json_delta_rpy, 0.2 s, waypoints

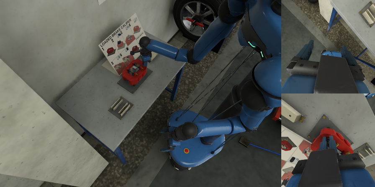R 472 -340 134, 0 0 -100, -27 96 0, 11. L 369 250 203, 48 0 -88, 0 -100 0, 94. Base. Camera 471 532 1274, 2 -48 -88, -100 -1 -2

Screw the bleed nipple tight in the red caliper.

{"right": {"position": {"x": -0.8, "y": 0.4, "z": 0.7}, "rotation": {"roll": -0.5, "pitch": 0.2, "yaw": -5.6}, "grip": 0.00}, "left": {"position": {"x": -0.3, "y": -0.2, "z": 0.2}}}
